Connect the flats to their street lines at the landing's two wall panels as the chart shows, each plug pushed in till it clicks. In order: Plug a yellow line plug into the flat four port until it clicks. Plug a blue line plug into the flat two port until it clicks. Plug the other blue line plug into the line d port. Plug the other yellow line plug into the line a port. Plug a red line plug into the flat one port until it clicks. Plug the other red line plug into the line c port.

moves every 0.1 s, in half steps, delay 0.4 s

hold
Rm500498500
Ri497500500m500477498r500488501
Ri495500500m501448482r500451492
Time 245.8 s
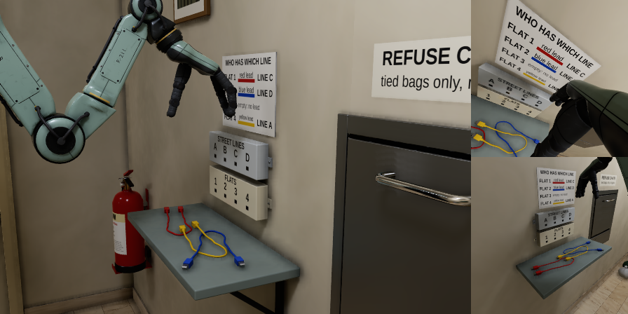C510 R478520525500600500598500522115t519487648i527625649m505626650r484626645e405531491

Ri493500499m502435455r502429465
Rm502452449r503439437
Rm502479463r503471444
hold
Rm501498492r500500491
Ri499500500m500499494
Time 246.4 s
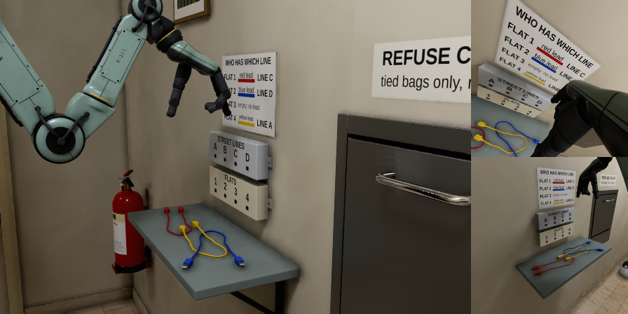C510 R478520525500600500598500522084t519487648i521622650m507558610r485554612e405531491

R499510506t500503501i500497500
R498524520t500507501i500494500
R498550531508500502500t500510501i500491500
R496580539517498503500t500511501i500491500
R494600541525498505500t500510500i500490500
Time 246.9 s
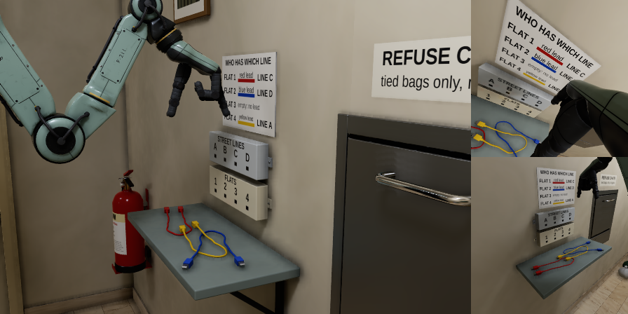C510 R478520526500600500598500522079t520487648i519620650m508552590r486548580e404532491

R496606539529498506500t500511500i500489500
R497608537532496505500t500510500i500489500
R495612536535496507500t500510500i500489500
R495612536535498507500t500510500i500489500
R498612536534498506500t500509500i500489500
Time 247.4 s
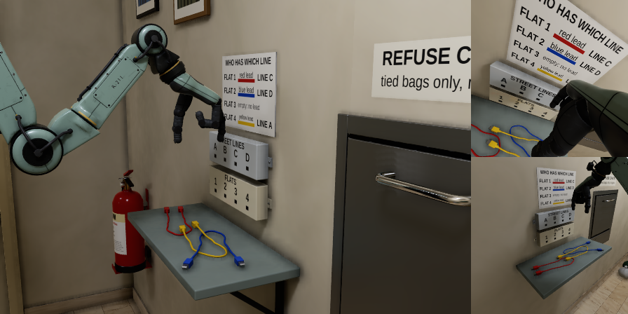C510 R477542537496599516597501523056t520504649i520604650m508552589r487548580e391538484

R498614536531498507500t500509500i500489500
R496614535529500506500t500510500i501489500
R496606530523500504500t500510500i500494500
R496594526517500503500t500510500i501494500
R499572521511502502500i500499500
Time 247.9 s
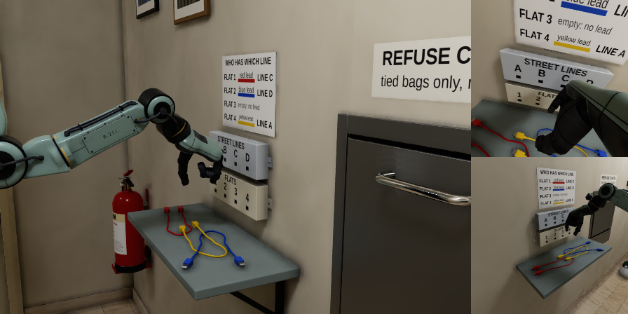C510 R476573548487589544596501527033t520518649i520587650m508552589r487548580e379542476

R499548513t500505499i501491499m500500499r500500498
R499524506t500501500i500499500m500501500r500500499
R498508503t500503500
Rt500506499i500497499
R500500500t500503500i500501500m500500501r500500501
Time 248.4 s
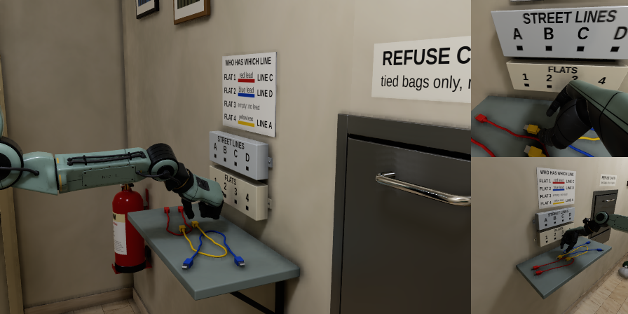C510 R475595556484582555596500528016t520530649i521579650m508552589r487548580e379542476

Ri499501500
hold
hold
R502514501501500498500
R503530502
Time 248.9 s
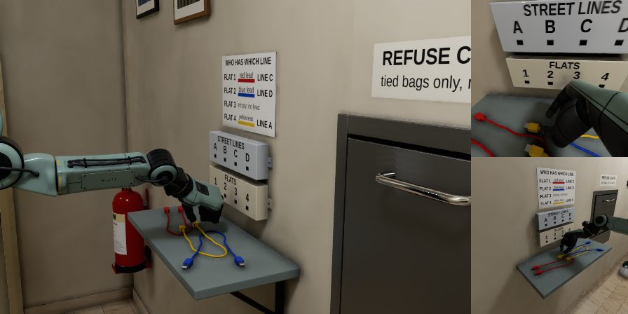C510 R475596556484582555596500527011t520535649i521577650m508553590r487548580e379542476

R504530500
R503522499500502500500
R500512500
Rt499500500
hold
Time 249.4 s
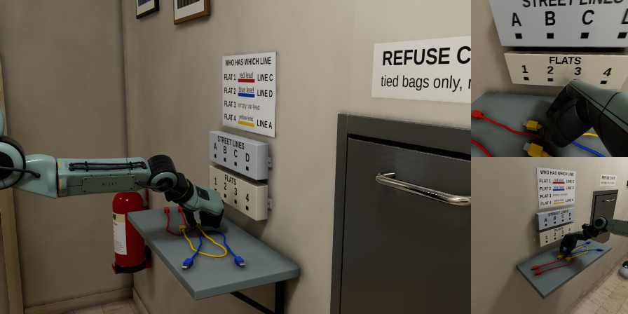C510 R476601556485582556596499527012t520534649i520578650m508553590r487548580e380542477

Rt498499500
hold
R494502503
R484502504t497499500
R478502513
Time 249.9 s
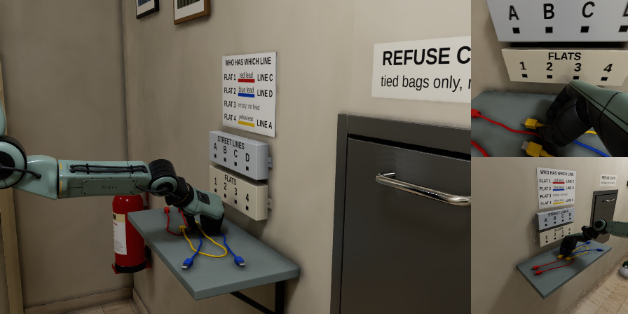C510 R476602556485582556596499526012t521535649i520578650m508553590r487548580e380542477

R479502520t498498500
R484502523
R490502522t499497500
R495502516
hold
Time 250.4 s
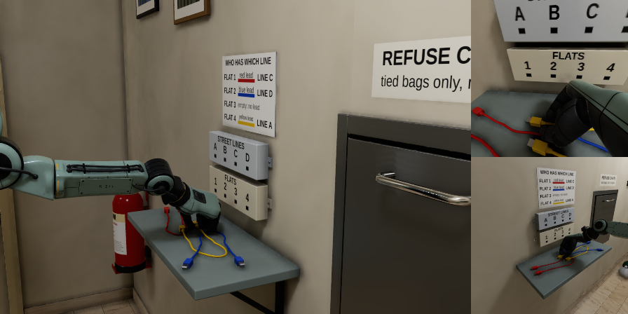C510 R473602559486582556596499526011t519535648i520578650m508553590r487548580e378542477

Rt500498501
hold
hold
Rt501498501
hold
Rt501503500i501496500
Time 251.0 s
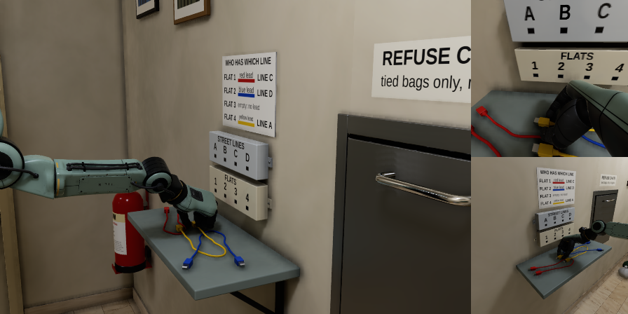C510 R471602562485582556596499526013t519534649i520578650m508553590r487548580e378542477

R498500499t500506500
Ri501495500
Rt500506500i500495500
Rt500506500i500495500
Rt500506500i500497500
Rt500506498i501494498m500500499r500500499
Rt501514495i503486495m500499496r500500497
Rt502522491i504478491r500500496
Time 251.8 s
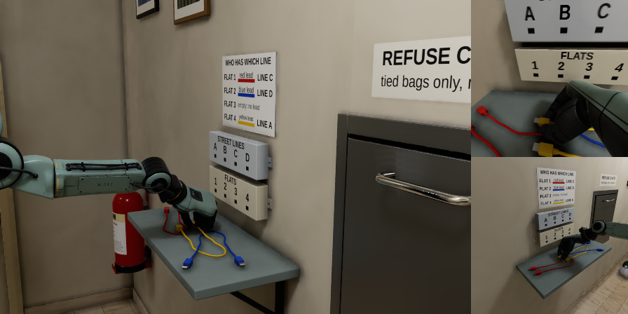C510 R471602562485582556596499526004t520539649i521573650m508553590r487548580e378542477

Rt501516495i502485495m500500496
Rt501509497i501491497m500500496r500500497
Rm500500496r500500497
Rm500500496r500500497
Rt501510497m500500496r500501497
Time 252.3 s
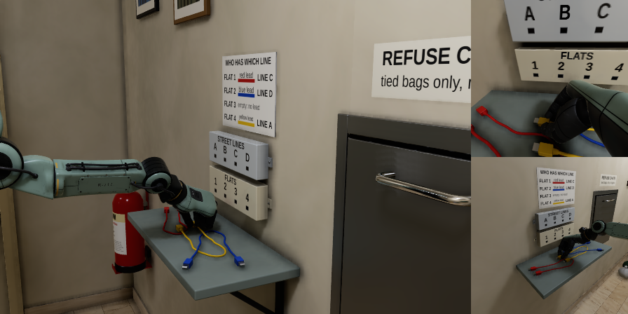C510 R471602562485582556596499526001t520542649i522571650m508552586r487549577e378542477

Rm500500496r500501497
R501490498
R501474494m500500497r500501497
R505460480498510499500
R510454464498528499500m500501498r500501497
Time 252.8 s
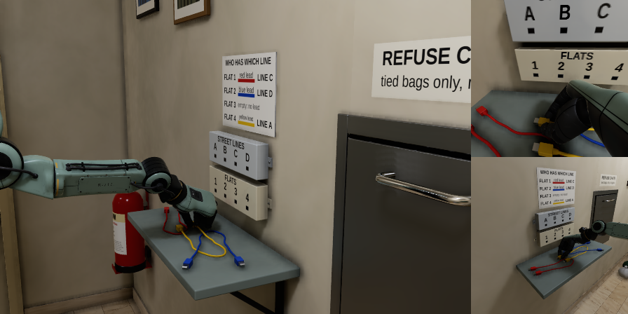C510 R471602562485582556596499526002t520541649i522571650m508553580r487549572e378542477

R510460459500538500500t502511497i501490497r500501498
R510472464500542500500t502514496i502488496m500501499r500501499
R509480468500544500500t502517495i502485495
R508484470500544500500t502519494i502483494
R510486471498546499500t503521492i503480492
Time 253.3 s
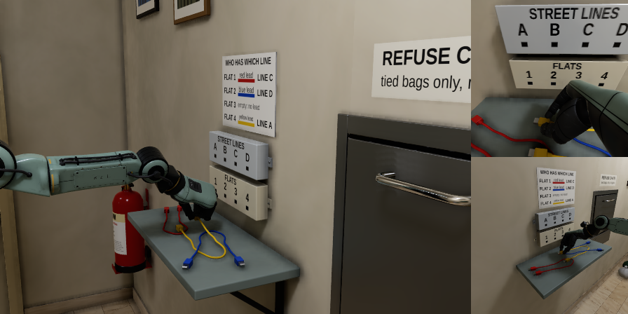C510 R473593556494582557599499513002t520541649i522571650m508553577r486551568e371543474

R510488471497548501500t503522492i504479492
R511488469499550502500
R514488469500552500500t503521492
R516488470498554499500
R517490471497554501500
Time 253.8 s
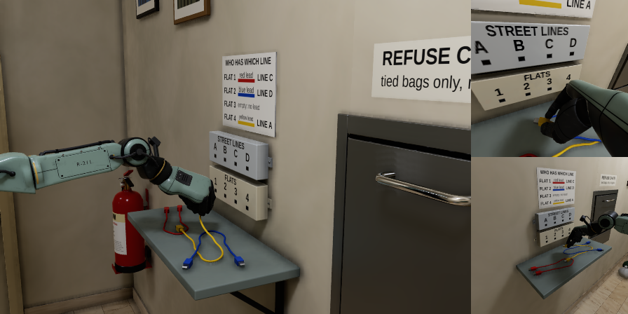C510 R477588547518582554596499470001t520542648i521571650m508554576r486551568e367543472

R520490470497554501500
R523492469497554501500
R527490470499552502500
R537490473499544502500
R545492475497534501500
